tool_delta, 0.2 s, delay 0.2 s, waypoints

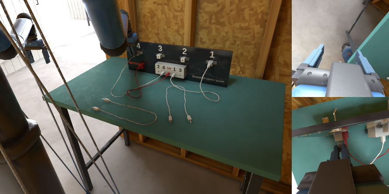R -97 408 1125, 17 94 30, 87 0 -50, 11. L -638 415 1123, 0 100 0, 98 0 -21, 94. Base. Camera 546, -4 53 85, 100 7 0

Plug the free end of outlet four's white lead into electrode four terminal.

R518500507500502500489 L500500500 B500500500
